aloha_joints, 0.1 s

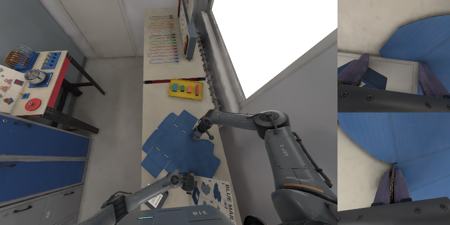R joints 65 31 -125 73 -41 12 87, 367 -225 18, -27 21 -94, -69 64 34, 10. L joints -3 4 -71 84 -33 -66 -1, 63 -147 28, -18 -25 -95, 96 -27 -11, 94. Torso joints 666. Base. Head -4 67. Camera 218 -4 924, 39 -3 -92, -7 -100 0
[-0.045, 0.067, -1.248, 1.473, -0.577, -1.147, -0.022, 1.00, 1.133, 0.544, -2.175, 1.271, -0.722, 0.203, 1.519, 0.10, 0.666, 0.000, 0.000, 0.000, -0.072, 1.174]

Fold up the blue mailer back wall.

[-0.072, 0.059, -1.228, 1.461, -0.620, -1.157, -0.020, 1.00, 1.147, 0.551, -2.173, 1.271, -0.705, 0.168, 1.514, 0.00, 0.666, 0.000, 0.000, 0.000, -0.072, 1.174]
